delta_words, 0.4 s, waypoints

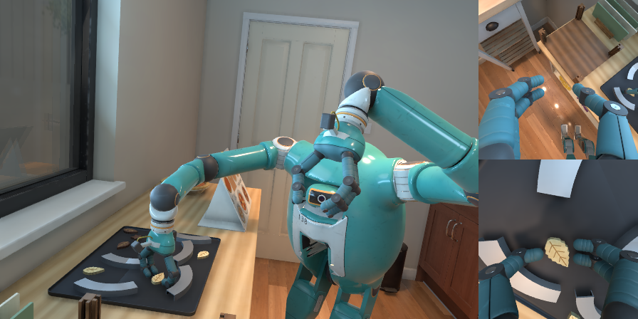R -170 493 831, -2 100 1, -76 -2 65, 41, tips 0 -29 129, 12 28 131, -12 29 130. L 143 151 549, -38 84 -39, -71 1 70, 44, tips 0 31 146, 12 -30 146, -12 -30 146. Base. Camera 496, 2 17 99, 99 -10 0

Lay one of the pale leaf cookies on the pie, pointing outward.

R down 2 away 1 cw 1 close 24t500512500i500488500m500488500 L right 0 tipleft 1 open 1t500500500i500500500m500500500 B500500500
